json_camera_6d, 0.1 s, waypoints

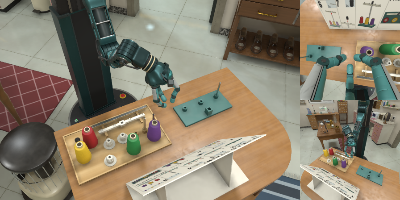R 62 2 986, 29 78 56, -96 21 21, 23, tips 0 -19 153, 17 10 152, -17 10 153. Camera 950, 1 -63 -77
{"arm": {"position": [0.062, 0.002, 0.986], "rotation": [-0.045, 0.595, -0.803, -0.955, 0.210, 0.209], "gripper": 0.023, "thumb": [0.000, -0.019, 0.153], "index": [0.017, 0.010, 0.152], "middle": [-0.017, 0.010, 0.153]}}

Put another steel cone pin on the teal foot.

{"arm": {"position": [0.037, 0.014, 0.987], "rotation": [-0.031, 0.642, -0.766, -0.974, 0.152, 0.166], "gripper": 0.023, "thumb": [0.000, -0.020, 0.153], "index": [0.017, 0.010, 0.152], "middle": [-0.017, 0.010, 0.153]}}
